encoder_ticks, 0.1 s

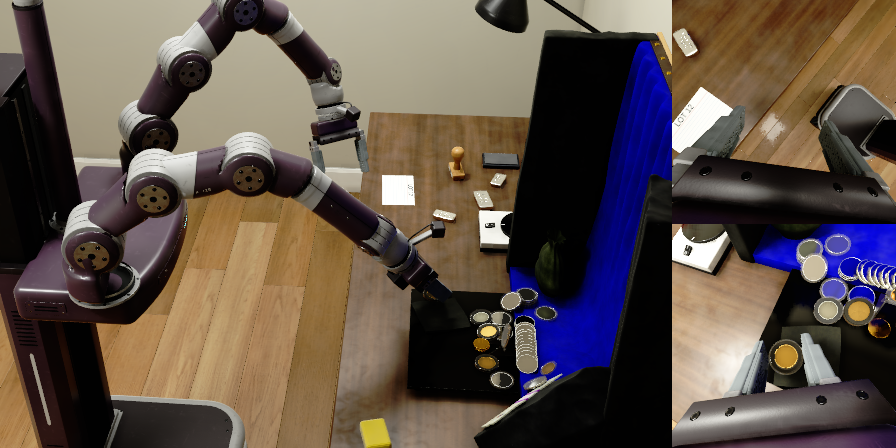R joints -10 47 21 66 -123 -16 -73, 670 -29 74, 53 33 -78, 52 -85 0, 43. L joints 31 35 2 106 39 44 58, 458 314 113, 22 -38 -90, -87 -49 -1, 94. Torso joints 615. Camera 616 -1514 1285, -8 81 -58, 100 9 -1
1935,2588,2281,2799,646,1863,1221,43,2401,2451,2070,3257,2492,2546,2708,94,615

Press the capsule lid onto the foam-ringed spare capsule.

1992,2569,2301,2809,661,1868,1197,35,2400,2450,2070,3257,2492,2546,2709,94,615
